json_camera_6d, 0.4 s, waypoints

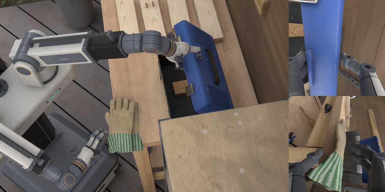R -173 174 1745, 53 -65 54, 3 -62 -78, 60, tips 0 -39 145, 12 38 146, -12 38 146. L 197 -141 1560, 71 17 69, 67 -46 -58, 40, tips 0 11 144, 12 -46 146, -12 -46 146. Camera 2496, -8 -48 -88
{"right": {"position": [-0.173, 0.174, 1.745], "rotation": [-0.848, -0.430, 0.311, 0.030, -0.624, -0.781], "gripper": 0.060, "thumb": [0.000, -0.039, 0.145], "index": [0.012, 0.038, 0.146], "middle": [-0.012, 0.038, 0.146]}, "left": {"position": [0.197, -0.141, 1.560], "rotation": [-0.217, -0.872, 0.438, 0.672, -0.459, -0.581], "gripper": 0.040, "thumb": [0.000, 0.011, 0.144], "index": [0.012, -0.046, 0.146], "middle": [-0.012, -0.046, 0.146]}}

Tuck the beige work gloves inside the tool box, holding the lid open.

{"right": {"position": [-0.173, 0.174, 1.745], "rotation": [-0.851, -0.428, 0.305, 0.038, -0.630, -0.776], "gripper": 0.060, "thumb": [0.000, -0.040, 0.145], "index": [0.012, 0.038, 0.146], "middle": [-0.012, 0.038, 0.146]}, "left": {"position": [0.243, -0.154, 1.549], "rotation": [-0.214, -0.875, 0.434, 0.714, -0.443, -0.542], "gripper": 0.025, "thumb": [0.000, 0.003, 0.142], "index": [0.012, -0.038, 0.146], "middle": [-0.012, -0.039, 0.146]}}
